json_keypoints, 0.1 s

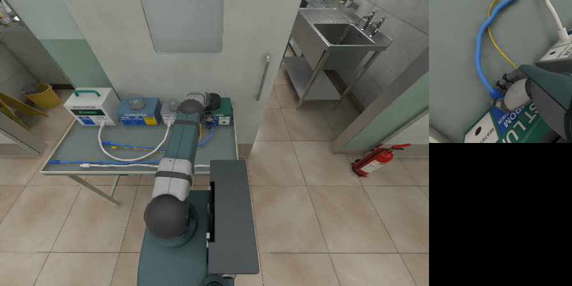R -44 -653 43, -60 -17 -78, 78 5 -62, 14, tips 16 32 124, 26 61 125, 5 62 125. Base. Head -90 54. Camera -60 103 884, 0 -58 -81, -100 0 0
{"arm": {"points": [28.5, -632.7, 136.1, -57.5, -653.9, 53.4, -30.5, -652.3, 32.1], "thumb": [16.0, 31.9, 123.8], "index": [25.5, 61.1, 125.4], "middle": [5.0, 61.6, 125.3]}, "base": [0.0, 0.0, 0.000], "head": [-1.570, 0.949]}

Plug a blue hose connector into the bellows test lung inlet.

{"arm": {"points": [24.5, -646.3, 139.8, -55.9, -668.7, 53.0, -40.2, -667.9, 40.6], "thumb": [21.0, 74.9, 99.8], "index": [19.5, 38.1, 115.4], "middle": [5.0, 39.6, 113.3]}, "base": [0.1, 0.0, 0.000], "head": [-1.567, 0.949]}
